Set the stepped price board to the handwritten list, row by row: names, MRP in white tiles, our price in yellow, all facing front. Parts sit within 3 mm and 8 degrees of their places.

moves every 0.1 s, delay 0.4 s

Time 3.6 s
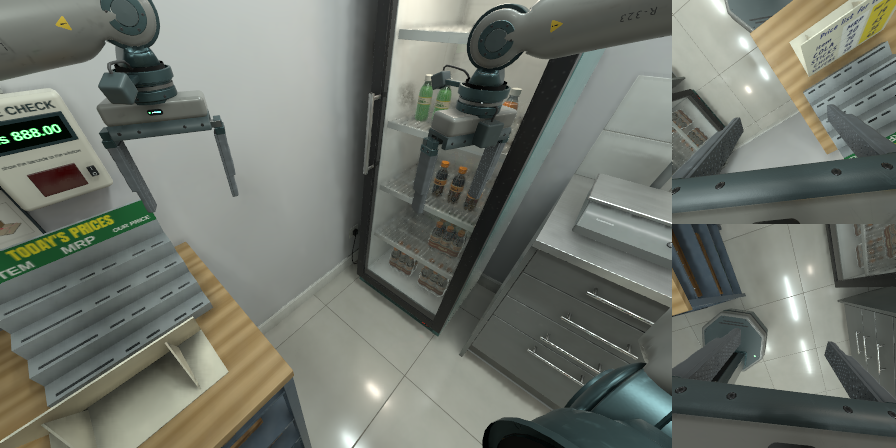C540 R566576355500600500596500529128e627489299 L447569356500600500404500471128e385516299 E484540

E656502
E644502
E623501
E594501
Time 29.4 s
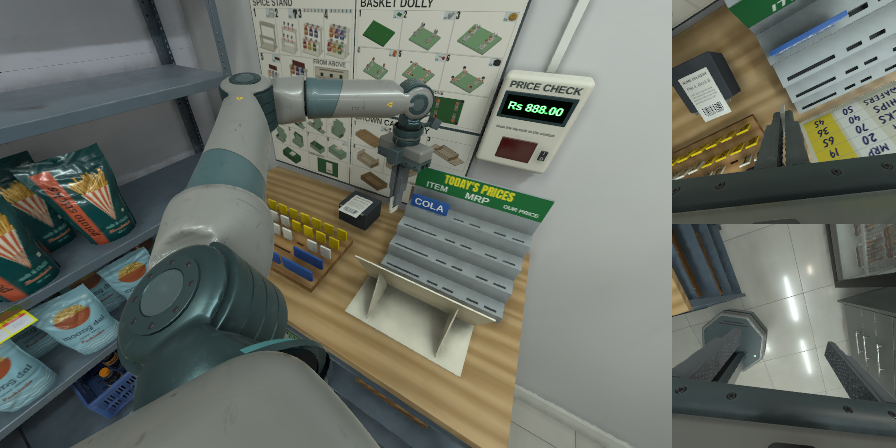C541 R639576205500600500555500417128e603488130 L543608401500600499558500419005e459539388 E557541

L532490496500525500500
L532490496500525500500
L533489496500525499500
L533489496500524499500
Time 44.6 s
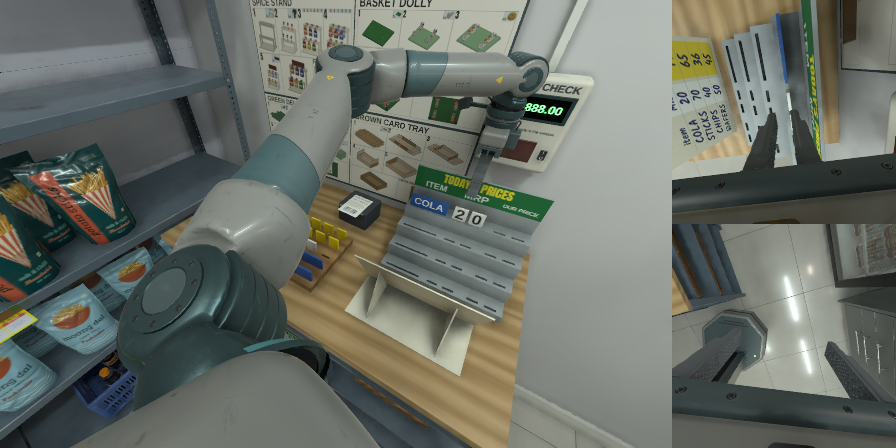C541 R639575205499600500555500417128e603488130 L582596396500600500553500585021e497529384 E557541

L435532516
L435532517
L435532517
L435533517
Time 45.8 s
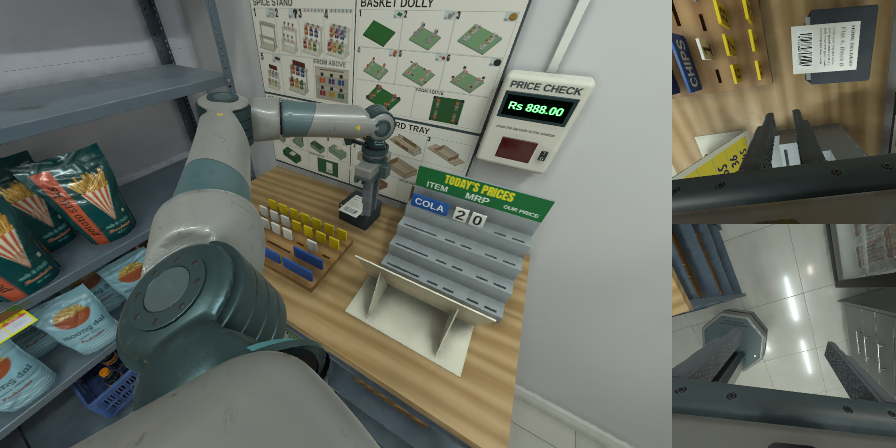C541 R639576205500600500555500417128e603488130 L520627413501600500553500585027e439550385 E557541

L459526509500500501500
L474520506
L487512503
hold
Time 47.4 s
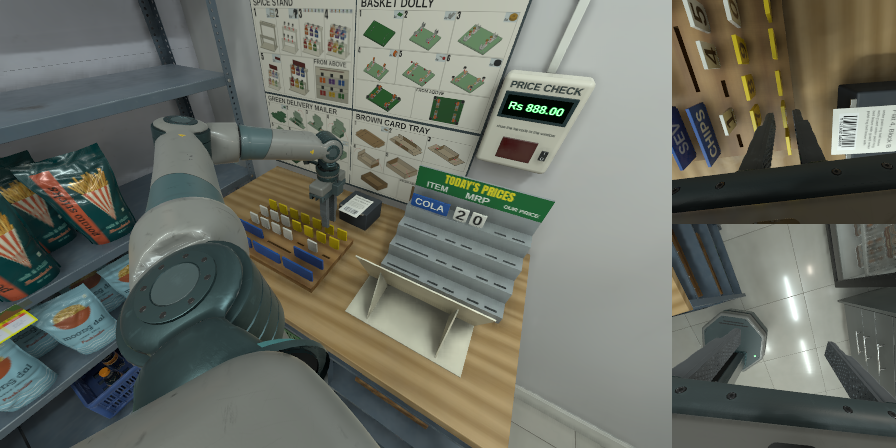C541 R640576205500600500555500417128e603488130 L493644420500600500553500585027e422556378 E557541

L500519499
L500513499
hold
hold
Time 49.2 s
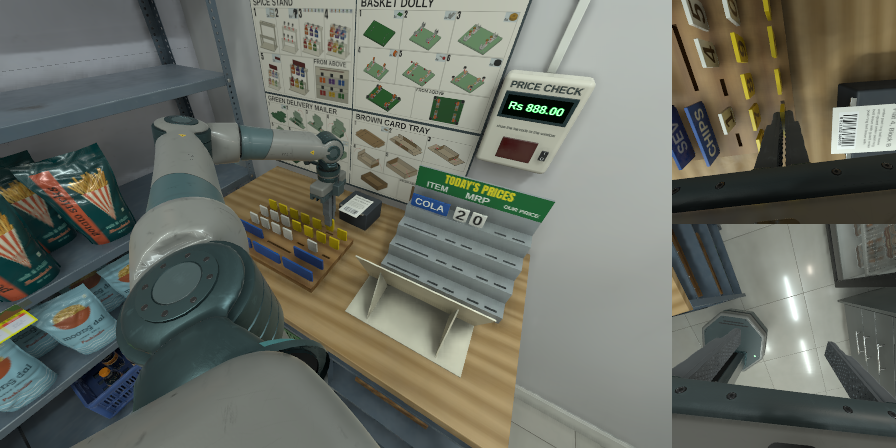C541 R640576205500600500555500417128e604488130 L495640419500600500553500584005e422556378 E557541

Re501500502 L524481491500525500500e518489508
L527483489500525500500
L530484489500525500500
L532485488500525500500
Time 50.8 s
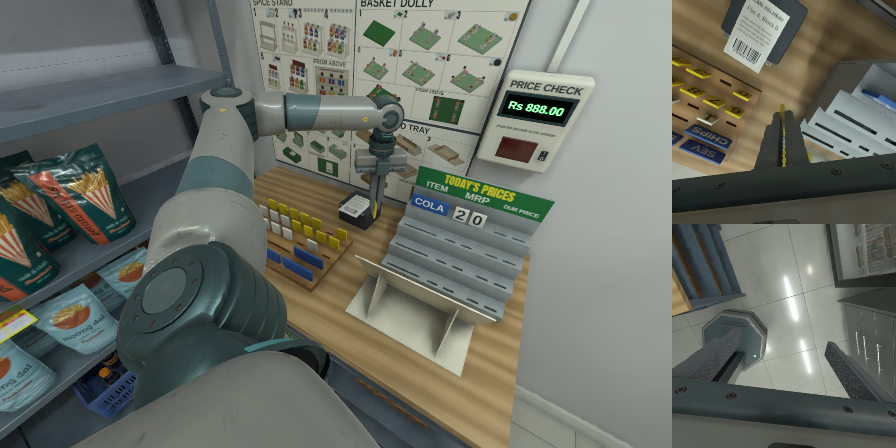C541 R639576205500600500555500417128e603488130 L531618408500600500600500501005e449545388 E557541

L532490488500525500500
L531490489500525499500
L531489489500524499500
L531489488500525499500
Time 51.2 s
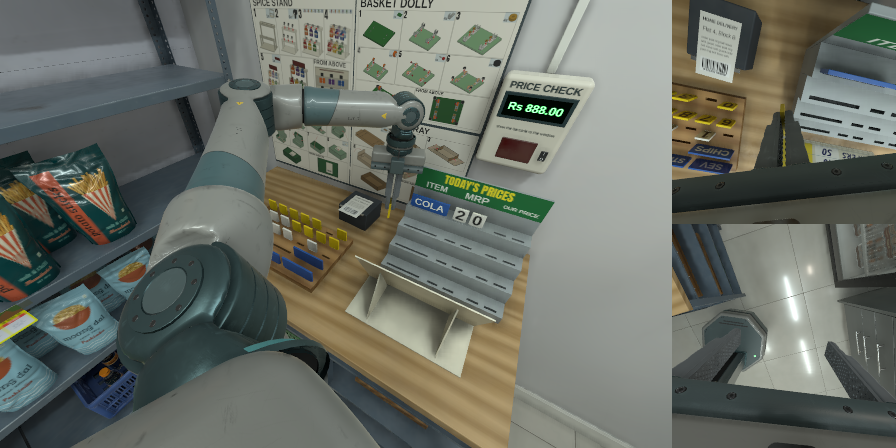C541 R639576205500600500555500417128e603488130 L541615405500600500596500473005e459541389 E557541

L532489488500525500500
L532490489500525500500
L532490489500525500500
L532490489500525500500e534492496
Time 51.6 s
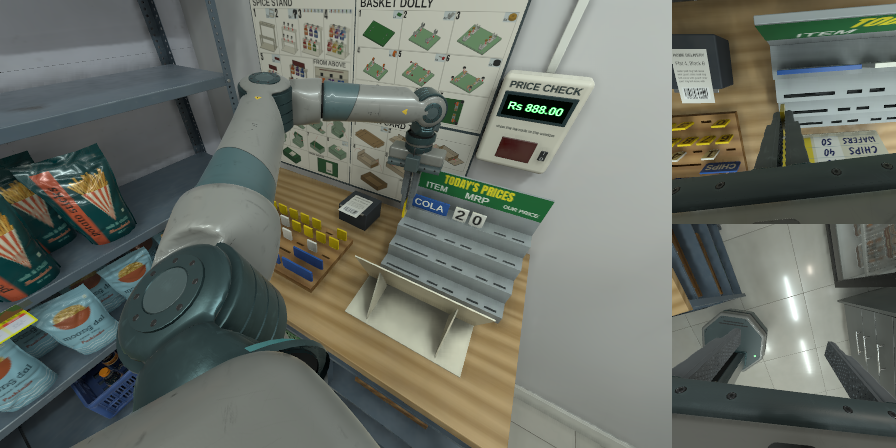C541 R639576205500600500555500417128e603488130 L552612402500600500585500447005e468539389 E557541

L531490488501525500500e534491495
L531489488501525499500
L531490488501524499500
L532490489500524499500
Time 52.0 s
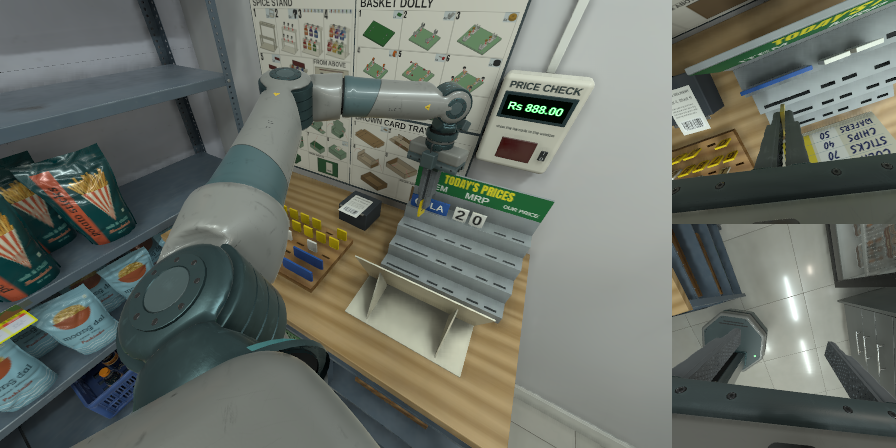C541 R639576205500600500555500417128e603488130 L562609398500600500566500425005e479537389 E557541

L532490489500525500500
L532490489500525500500
L531490489500525500500
L531490489500525500500
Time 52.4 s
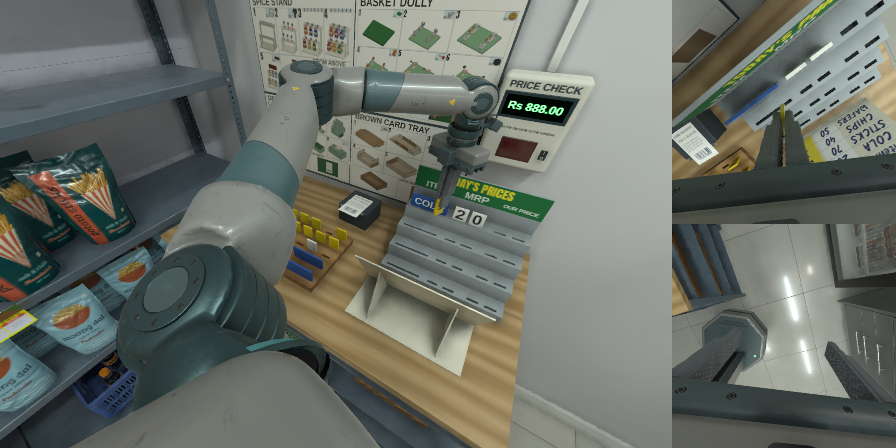C541 R639575205500600500555500417128e603488130 L573606395500600500543500410005e489535387 E557541

L532490488500525500500
L534490488501524499500
L535491488501524499500
L534492488501524499500
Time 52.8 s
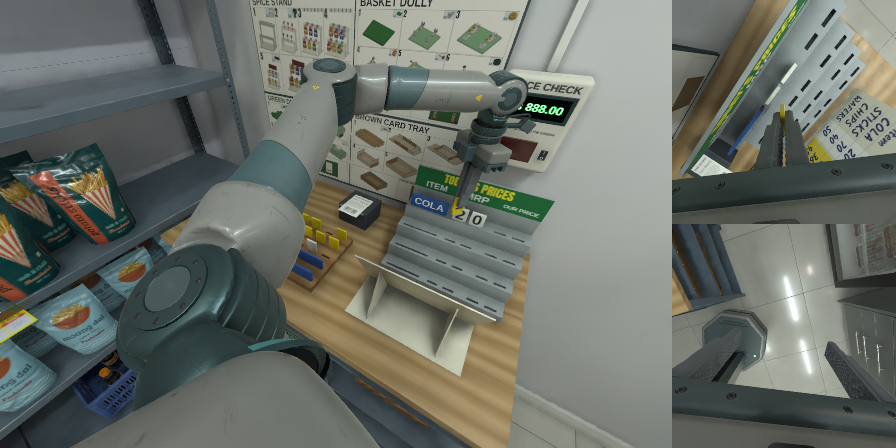C541 R639575205500600500555500417128e603488130 L583603392500600500516500401005e499534385 E557541

L532494489500525500500
L528497490500525500500
L525501491500524500500
L521504492500523499500
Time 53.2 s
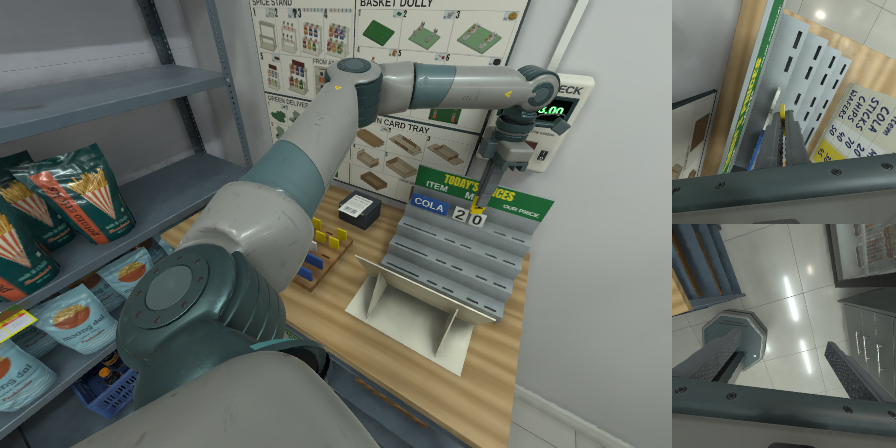C541 R639575205500600500555500417128e603488130 L595600388500600500488500401005e510533381 E557541

L518508493500521499500
L515518495501515499500e519509492
L512528495
L507530497
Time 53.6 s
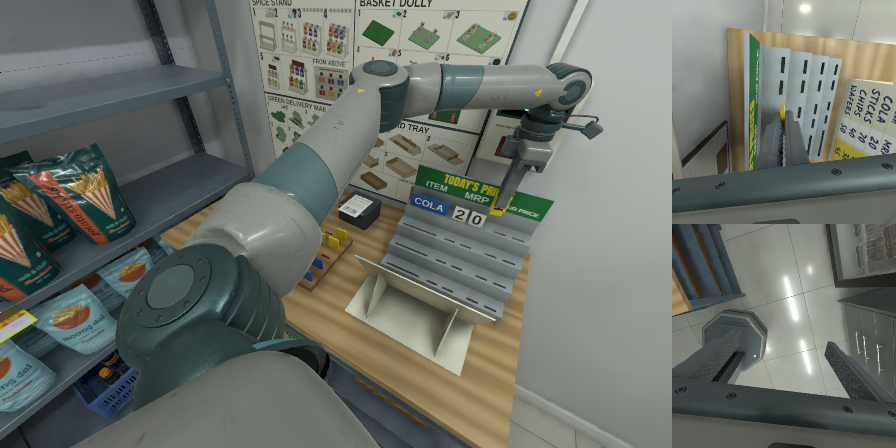C541 R639575205500600500555500417128e602488130 L604599385500600500462500408005e520534377 E557541

L504525498
L500516499
hold
L498502500
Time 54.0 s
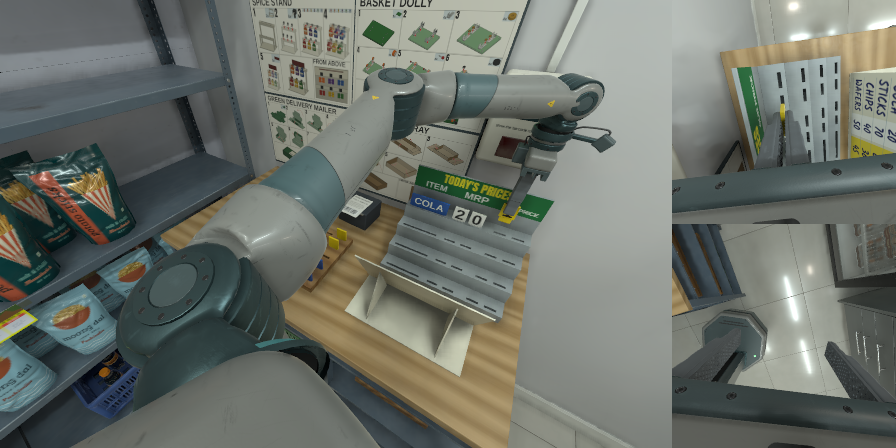C541 R639575205500600500555500417128e602488130 L610606384500600500447501415005e524538375 E557541

L498499500499500500500
L499499500
hold
hold
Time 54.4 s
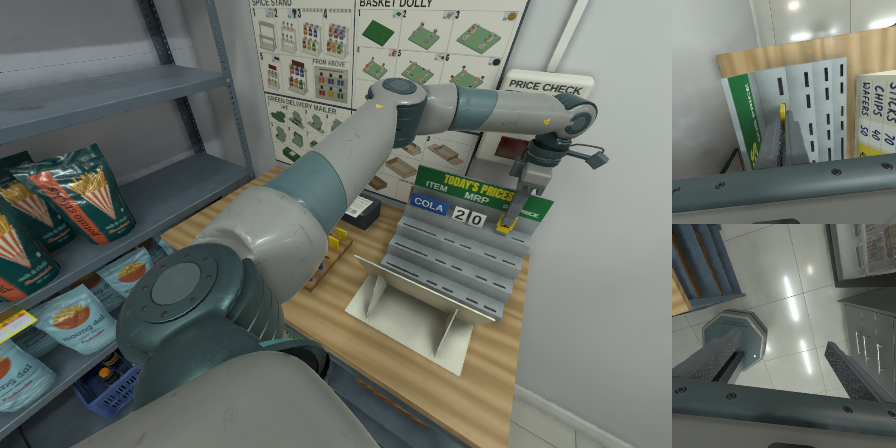C541 R639576205500600500555500417128e602488130 L610611383501600501447501415005e524540375 E557541

hold
hold
L498499500
L497499500
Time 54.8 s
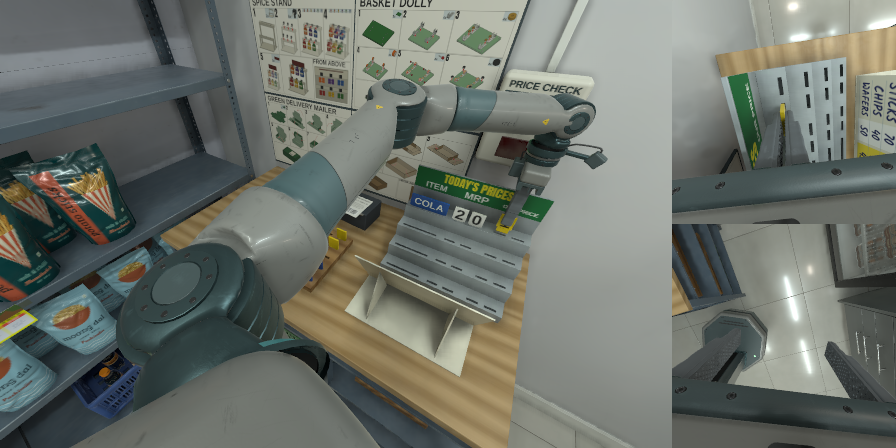C541 R639576205500600500555500417128e602488130 L610612383501600500447500415005e525540375 E557541

hold
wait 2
L498502501
L498505501
L498510501
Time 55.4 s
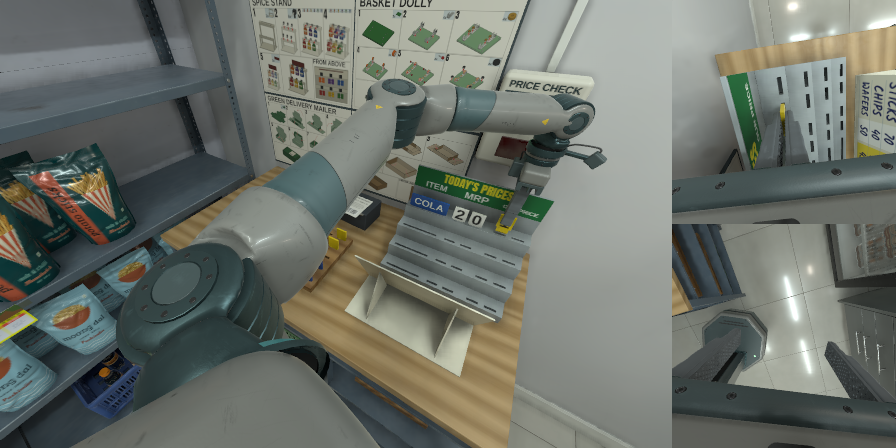C541 R639576205500600500555500417128e602488130 L610612383501600500447500415005e524540375 E557541

L498512500
L498511500
L499509500500500500513
L499505500
hold
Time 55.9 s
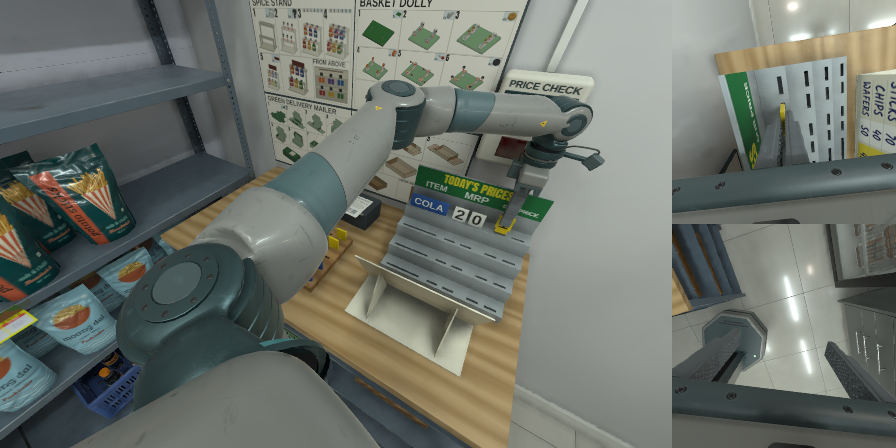C541 R639576205500600500555500417128e602488130 L610614384500600500447500415005e524541376 E557541

hold
L499498500
L498490500
L498479500
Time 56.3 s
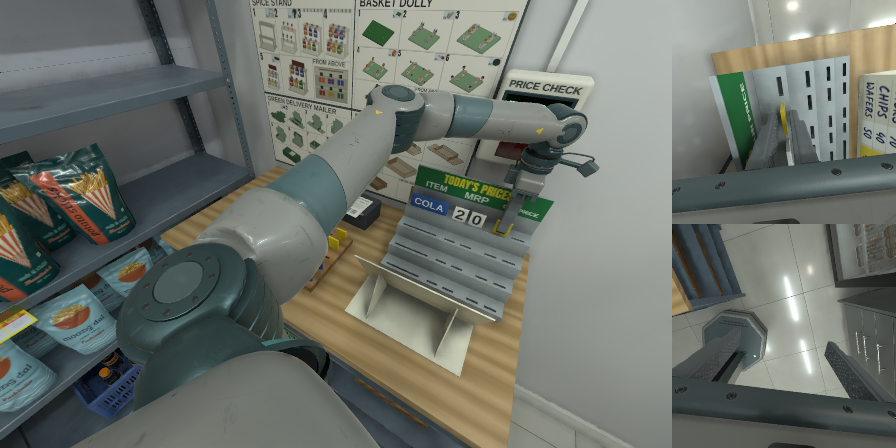C541 R639576205500600500555500417128e602488130 L610617384500600500447500415018e524543376 E557541

L496461500
L491446501
L477441505
L462446509
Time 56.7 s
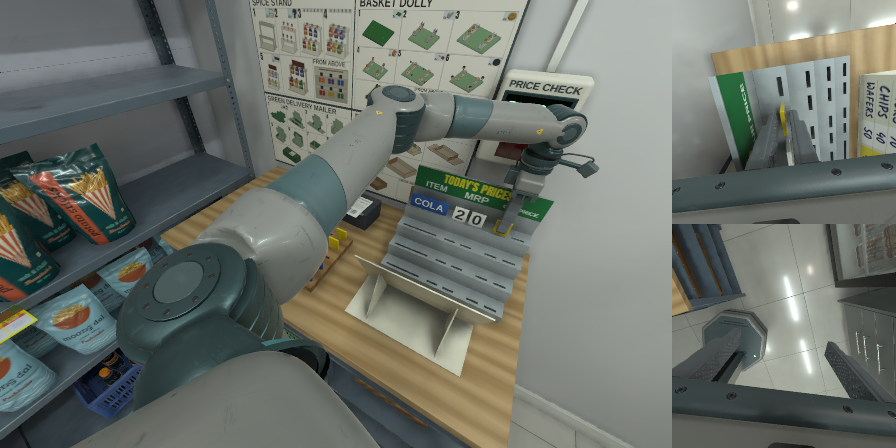C541 R639576205500600500555500417128e602488130 L610615384500600500447500415018e524542376 E557541

L446467515
L436489518500500500503e443493523
L430508520500500501500
L429518521
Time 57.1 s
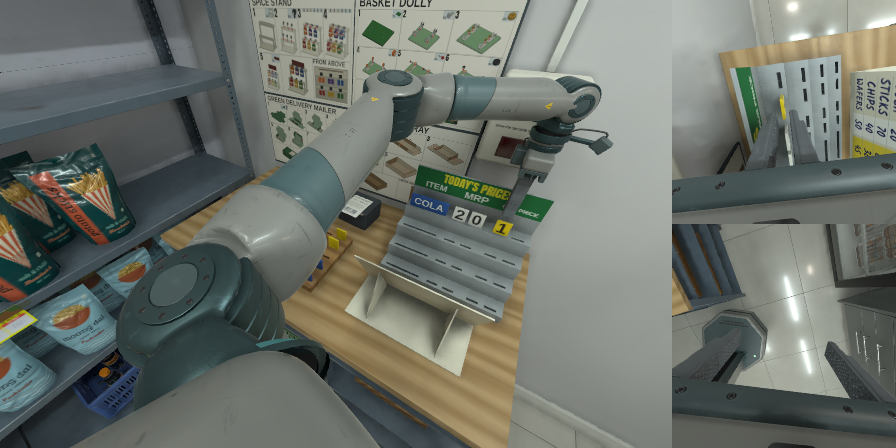C541 R639576205499600500555500417128e602488130 L606599385501600500447500415018e518533377 E557541

L429523520
L429524519
L429525518
L429525519
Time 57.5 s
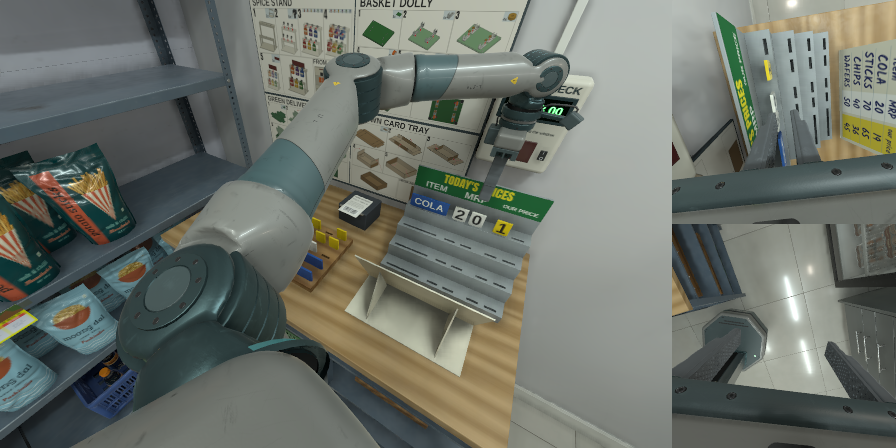C541 R639575205500600500555500417128e603488130 L587596390501600501447501415021e498532385 E557541

L429525519
L430525519500500501503e438518501
L430525518e438516497
L430524519
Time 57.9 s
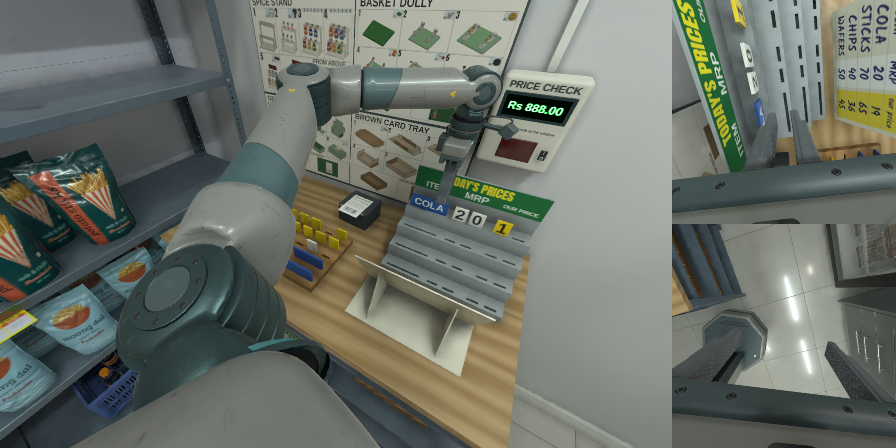C541 R639576205499600500555500417128e603488130 L564604396501600501447501415021e475538389 E557541

L430524518
L430524518499500500500
L430525519
L430525519500500500503
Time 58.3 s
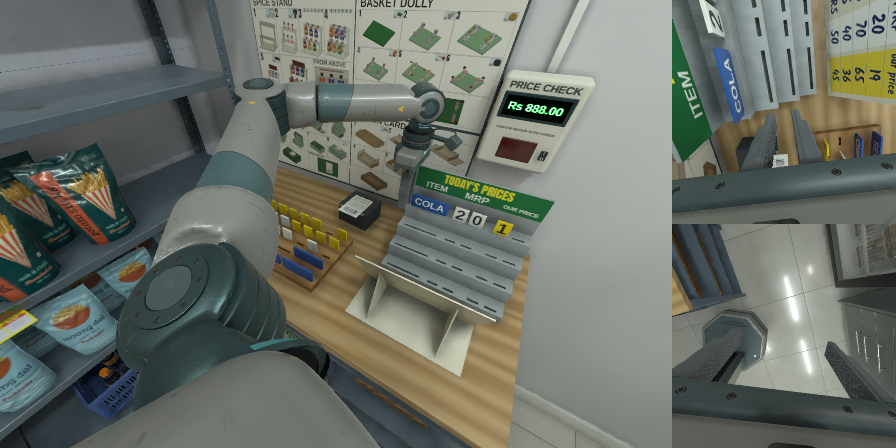C541 R639576205500600500555500417128e603489130 L541612403500600501447501415024e454544388 E557541

L430524519
L430524518
L430524518
L430524519
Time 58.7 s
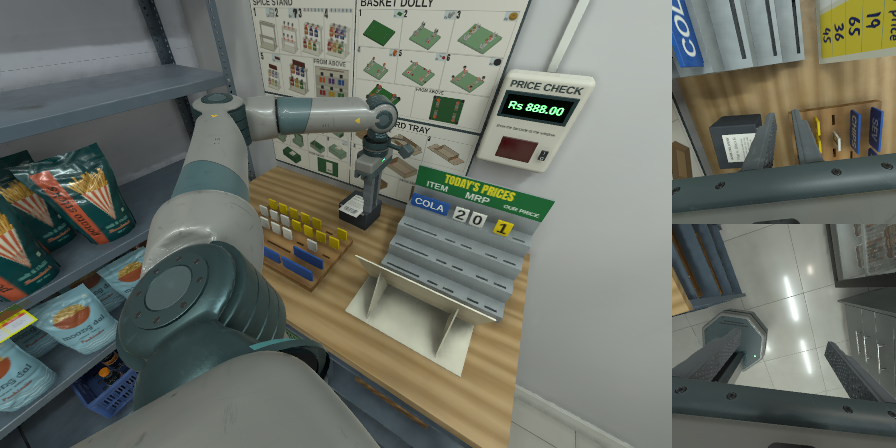C541 R639575205500600500555500417128e603488130 L519620409501600500447500415025e435551384 E557541

L430525519500500501500
L431525519
L435525517e468510477
L441524515e473509480
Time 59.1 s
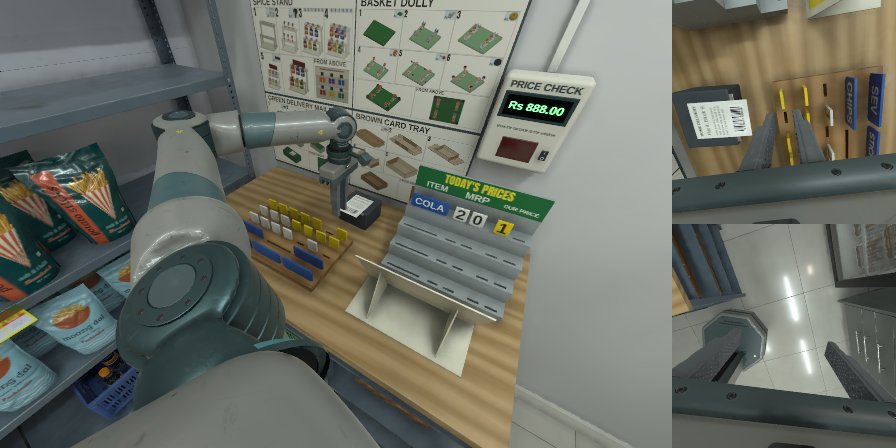C541 R640575205500600500555500417128e603488130 L496628415501600500447501416027e418556376 E557541

L456521511e482507486
L471518507e490504492
L485511503
hold
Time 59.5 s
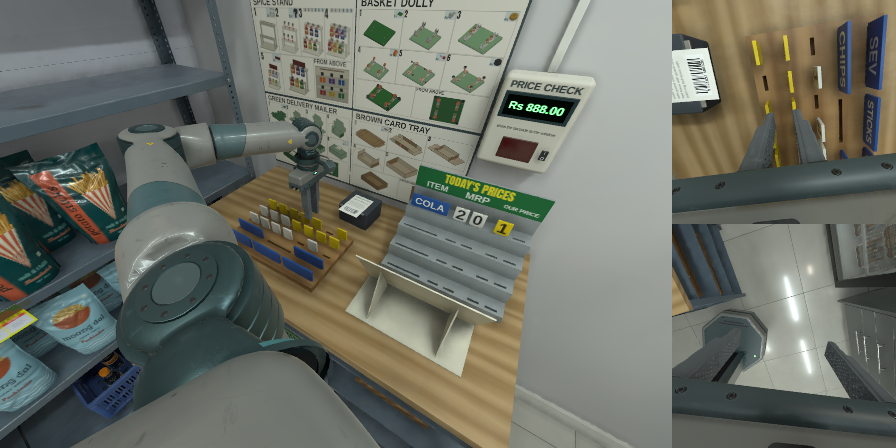C541 R640575205500600500555500417128e604488130 L474637421500600500447500415027e407559368 E557541

hold
hold
L500499499
hold
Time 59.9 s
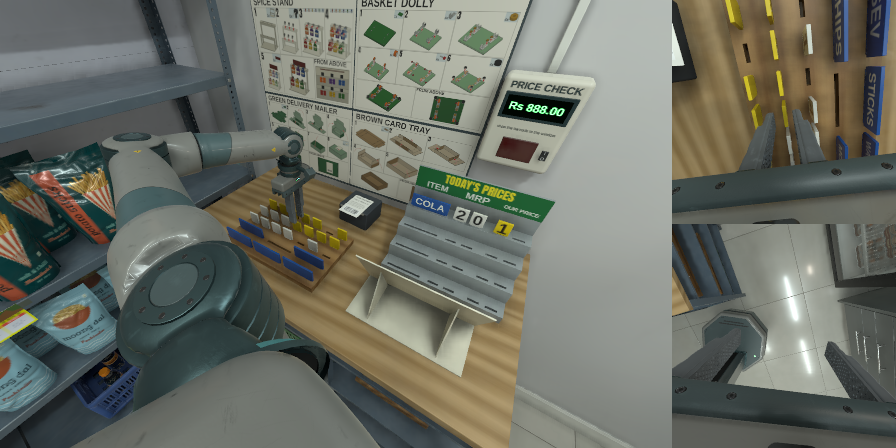C541 R640575205500600500555500417128e604488130 L465643424500600500446500416027e404560366 E557541

L500503499
L500510499
L500517498
L500520498
L500517499
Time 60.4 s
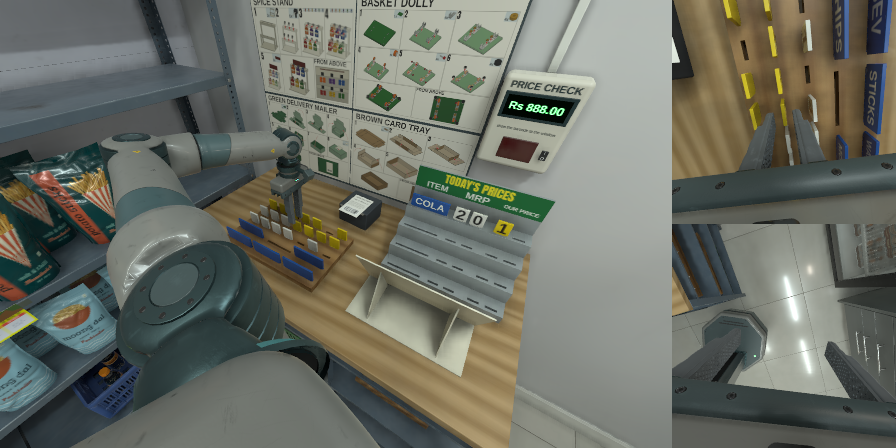C541 R640575205500600500555500417128e604488130 L465643424500600500447500415027e404560366 E557541

L500510499
hold
hold
L500499498500500500473
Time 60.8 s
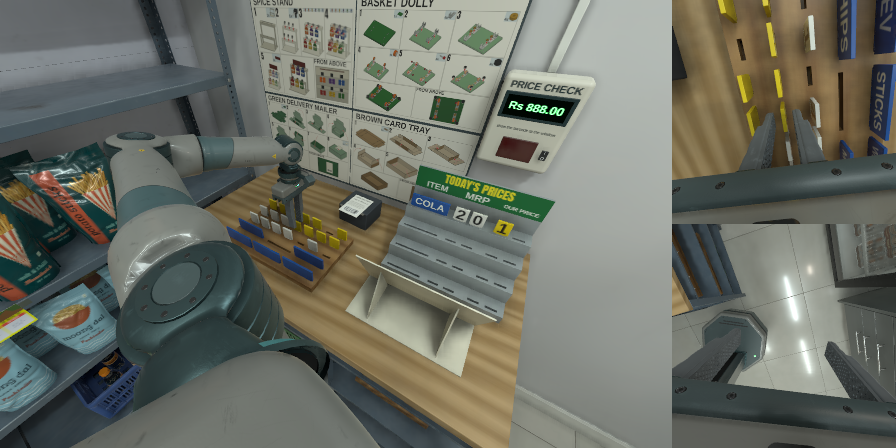C541 R640575205500600500555500417128e604488130 L465649424500600500447500415027e406560367 E557541

hold
hold
hold
L500494499
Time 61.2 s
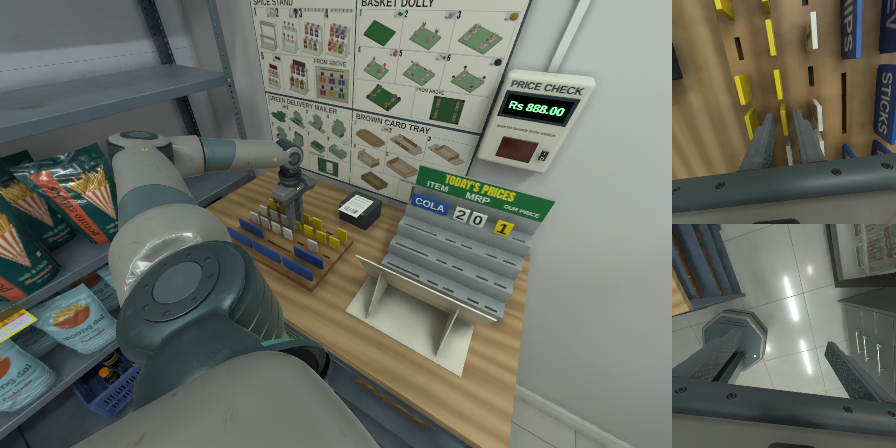C541 R640575205500600500555500417128e604488130 L465651424500600500447500415020e406560367 E557541

L500486499
L501471499
L504455497
L509449495500498499500e498501498
L515453493500494500500e503502502
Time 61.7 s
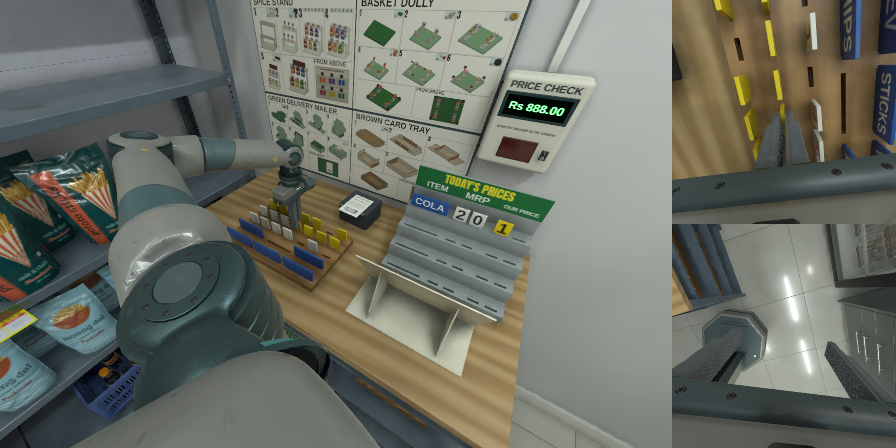C541 R640575205500600500555500417128e604488130 L465650424500600500447500415005e406560367 E557541

L521462492500488500500e508498507
L526470491500482501500e513496510
L530475489500478500500
L535478488500476500500
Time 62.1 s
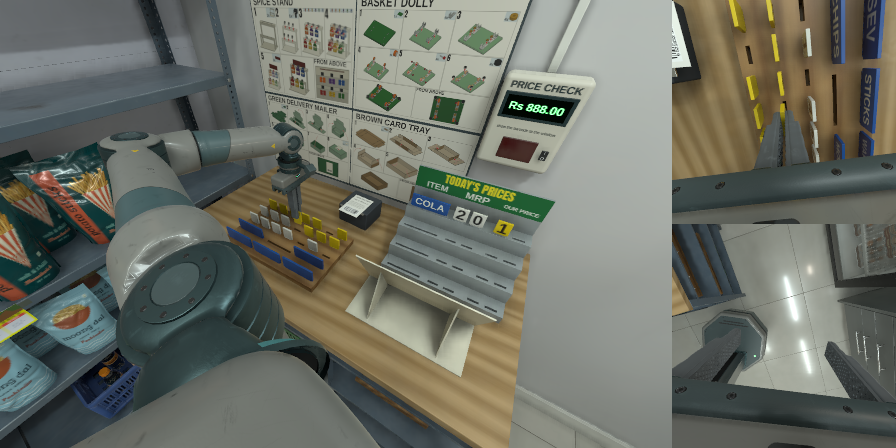C541 R640575205500600500555500417128e604488130 L468636423501600500448501414005e404560366 E557541

L539481487500476500500
L542484485500475500500
L543486485500475500500
L544487485500475499500
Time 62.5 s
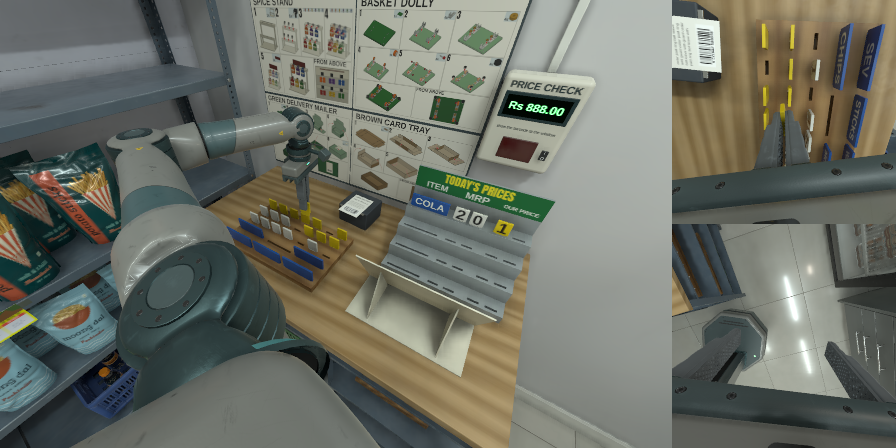C541 R640575205500600500555500417128e604488130 L477627420500600501469501405005e408559369 E557541

L543488485500475499500
L543488485500475499500
L543488485500475499500
L543488485500475499500
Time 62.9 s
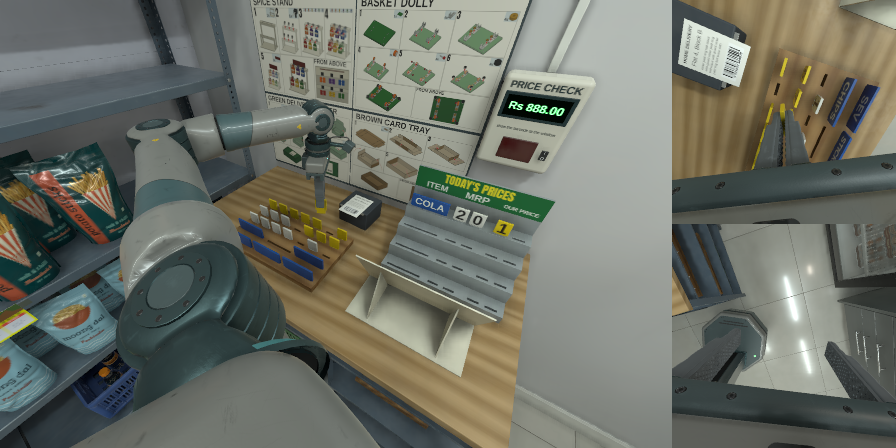C541 R640575205500600500555500417128e603488130 L491622416500600500496500400005e416556375 E557541

L542489485500475500500
L542489485500475500500e537487514
L542489485500475500500
L542488486500475499500
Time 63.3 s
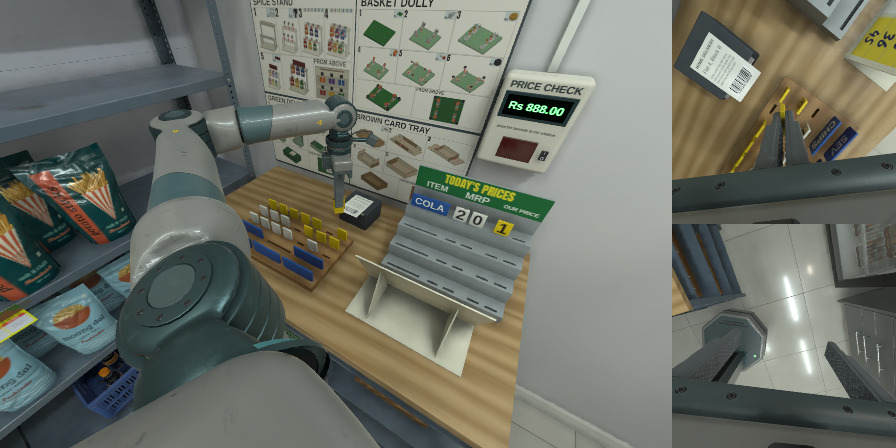C541 R640575205500600500555500417128e603488130 L505619412500600500524500403005e426553380 E557541

L542488486500475499500
L542489486500475499500
L543489485500475500500
L543489485500475500500
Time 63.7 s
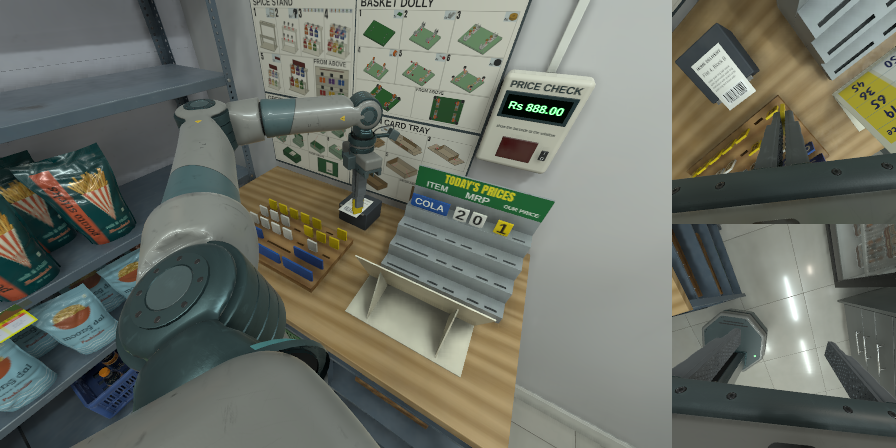C541 R639575205500600500555500417128e603488130 L519616408500600500551500414005e437549384 E557541

L543488485500475500500
L542488486500475499500
L542488485500475499500e543487504
L542489486500475499500e542485502
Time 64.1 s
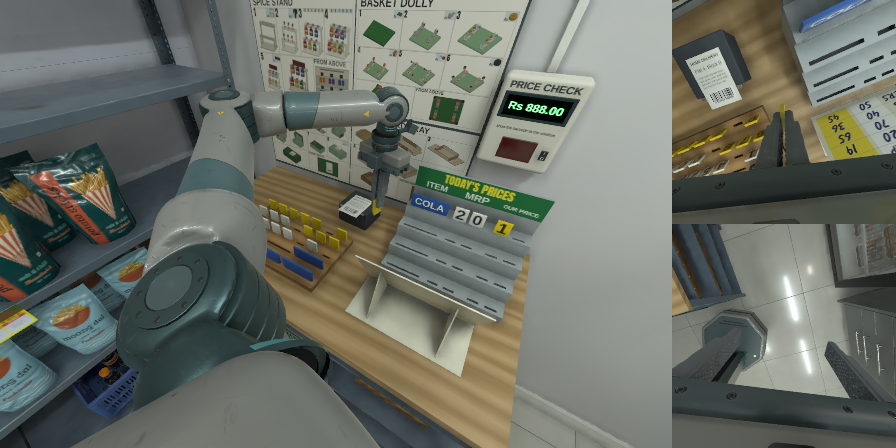C541 R639575205500600500555500417128e603488130 L533612403500600500573500431005e449546388 E557541

L542489486500475500500e544486501
L542489486501475500500
L542488485500475500500
L542489485501475499500
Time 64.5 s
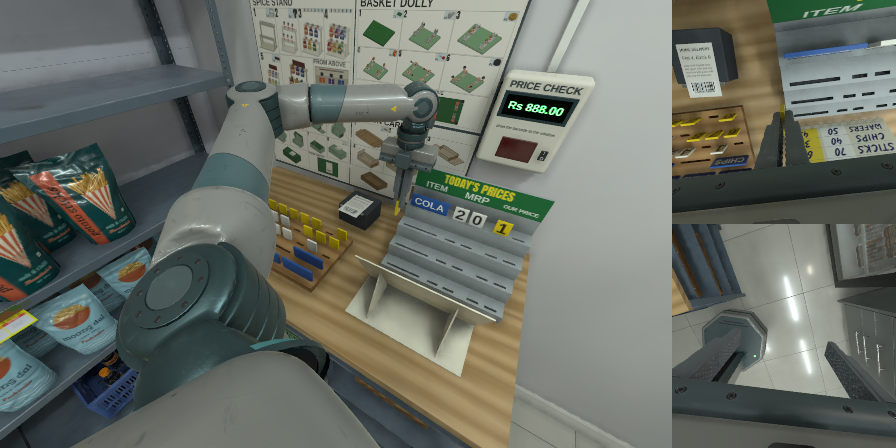C541 R639575205500600500555500417128e603488130 L547609399500600500589500455005e462542389 E557541

L542489486500475499500
L542489486500475499500
L542488486500475500500
L542489485500475500500
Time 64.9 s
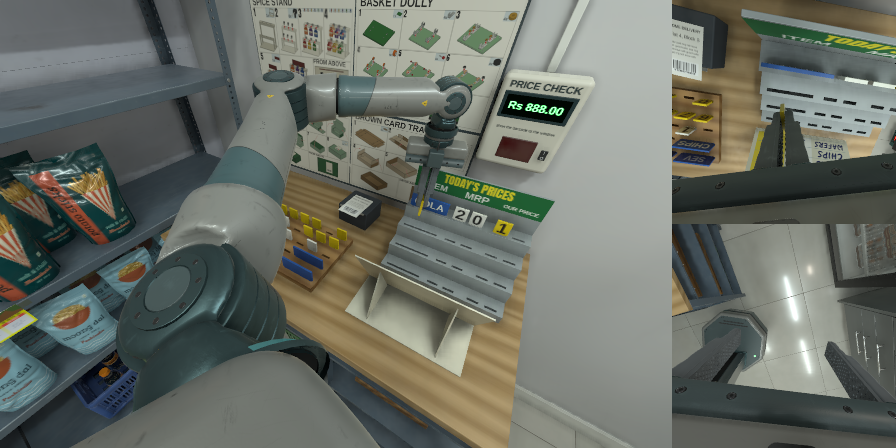C541 R639575205500600500555500417128e603488130 L561606395500600500598500482005e475538389 E557541

L542489485500475500500
L542489486500475499500
L542489486501475499500
L542489486501475499500
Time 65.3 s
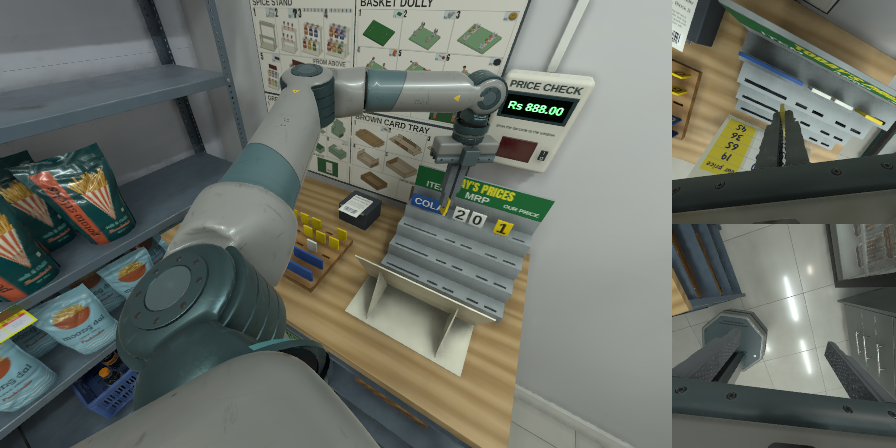C541 R639575205500600500555500417128e603488130 L575602391500600500599500510005e489536387 E557541

L542489486501475500500e548489481
L543489486500476500500
L543489486500476499500
L542492486500476499500
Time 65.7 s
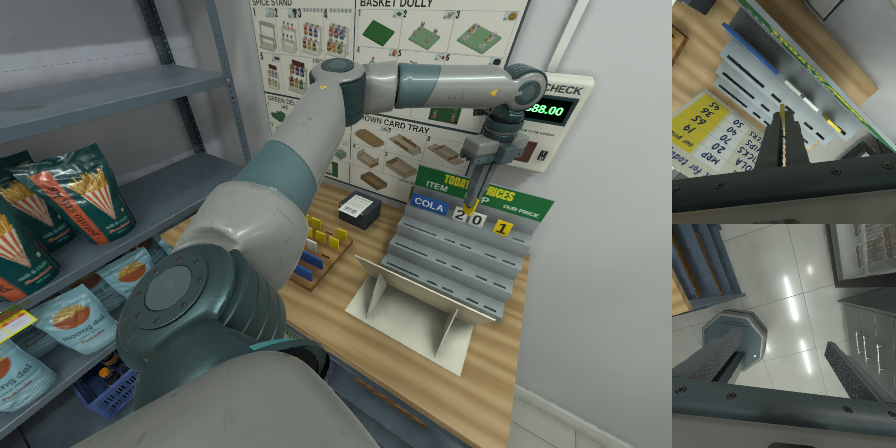C541 R639575205500600500555500417128e603488130 L589599387500600500593500538005e503533383 E557541

L539496486501475499500
L536500488500475499500
L532505489500477499500
L527510491500480500500
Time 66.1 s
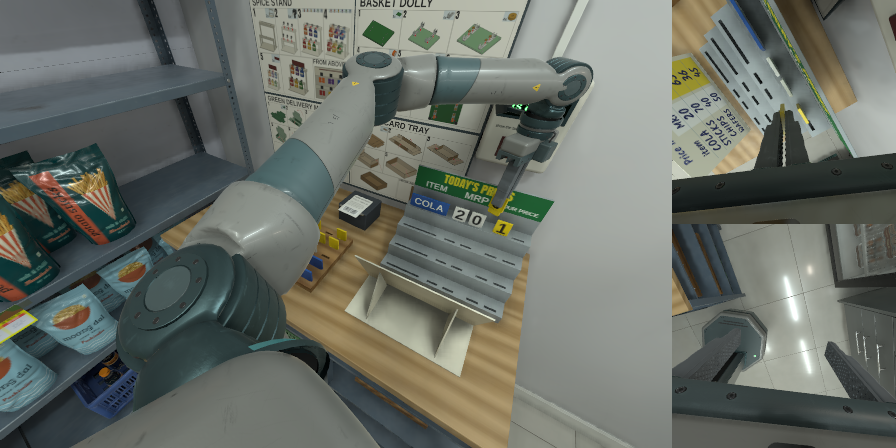C541 R639576205500600500555500417128e602488130 L603596383500600500579500562005e517530377 E557541

L522520493501485500500
L517533495
L511539497
L505535498500499499500
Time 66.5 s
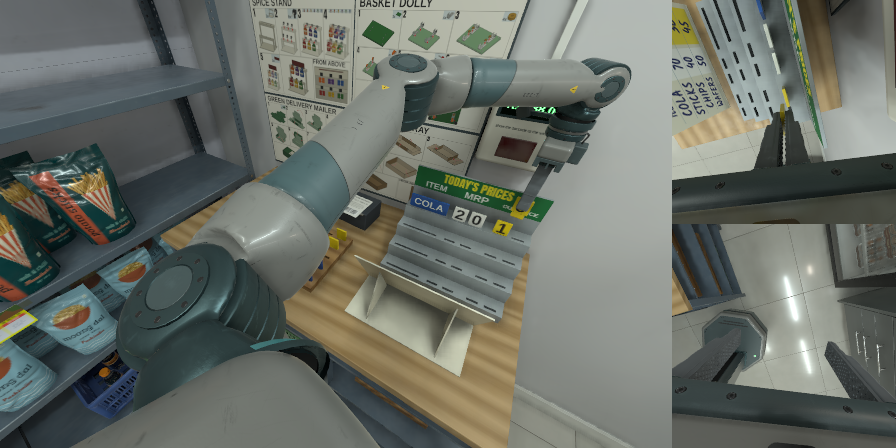C541 R639576205500600500555500417128e602488130 L614597379500600500560500580005e529531371 E557541

L501524499
hold
hold
hold
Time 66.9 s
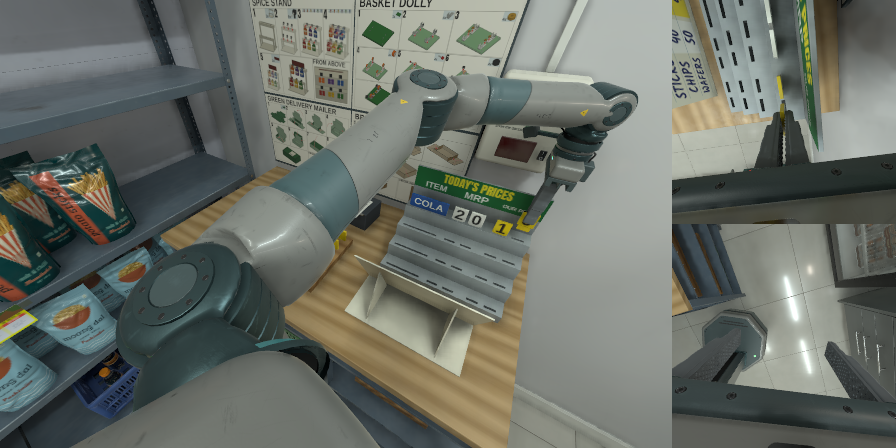C541 R639576205500600500555500417128e602488130 L619608378500600501554500584005e534537369 E557541

hold
hold
L498503500
L498506500
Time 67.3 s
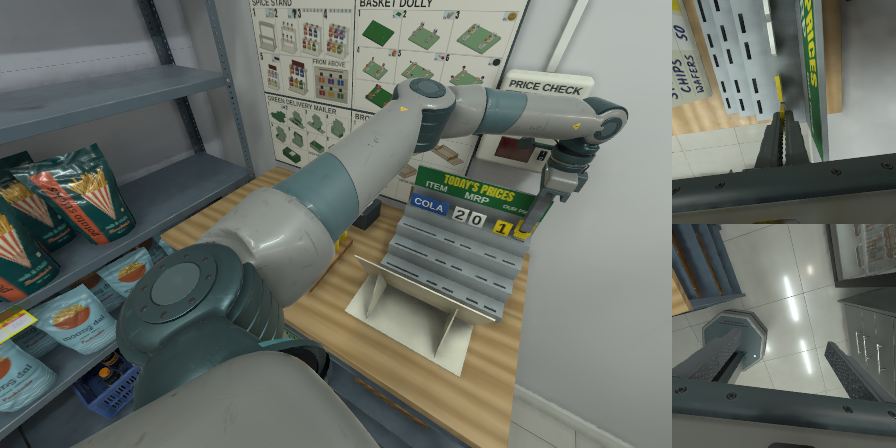C541 R639576205500600500555500417128e602488130 L619612378500600500553500585005e534539369 E557541

L498510500
L499512500
L499511499
L499509499500500500513
hold
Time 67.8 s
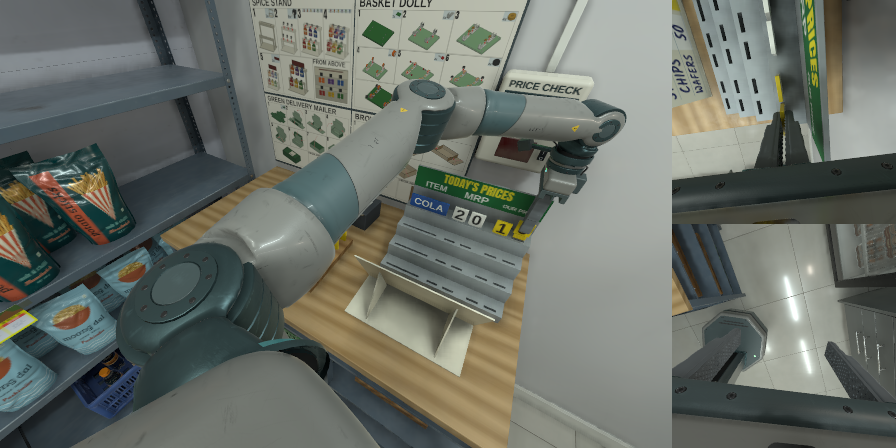C541 R639576205500600500555500417128e602488130 L619613378500600500553500584005e534539369 E557541

L498502500
hold
L498498500
L498491500
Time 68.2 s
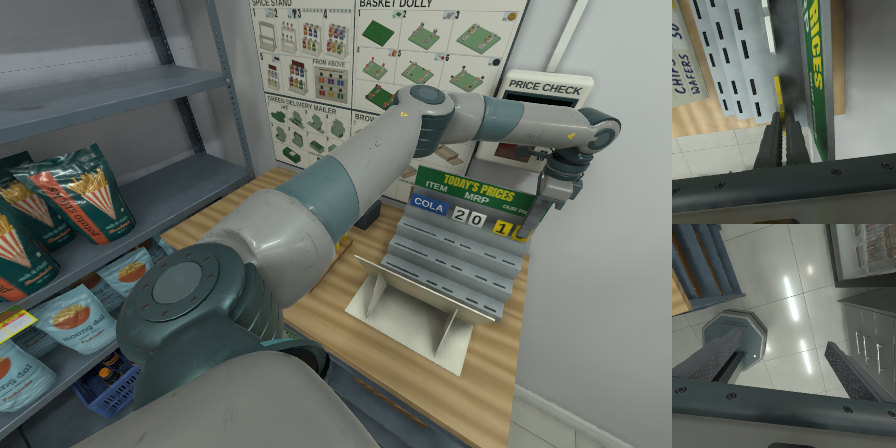C541 R639576205500600500555500417128e602488130 L620617377500600500553500584018e534541369 E557541

L497481500
L487466501
L474458502
L454465504
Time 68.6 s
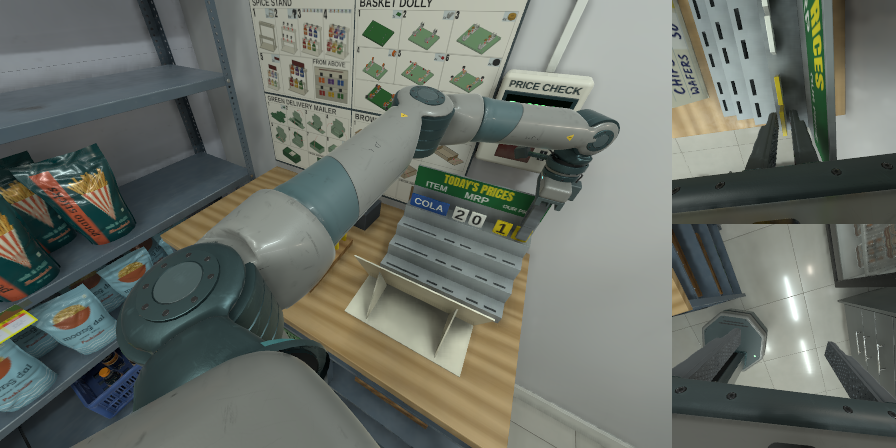C541 R639576205500600500555500417128e602488130 L619616377500600500553500584018e534541369 E557541

L438481506
L428498507
L424509508499500501503e433499530
L424515507
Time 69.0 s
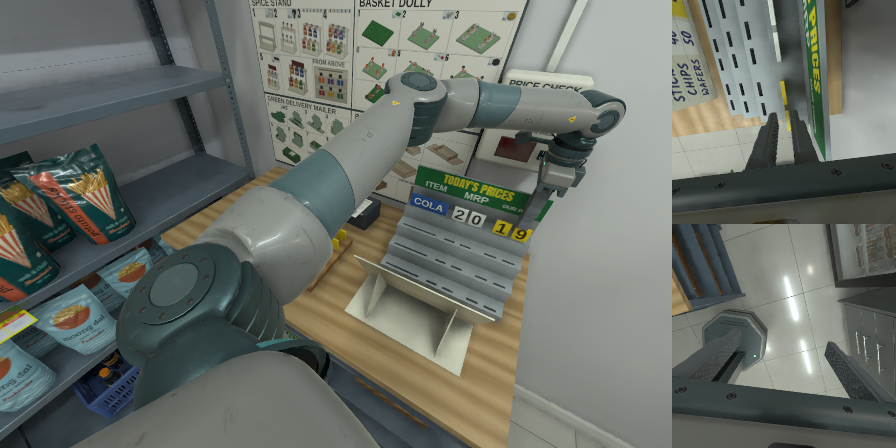C541 R639576205499600500555500417128e602488130 L613605378501600501553499584018e527535373 E557541

L424517507
L424517506
L423517506
L424517506
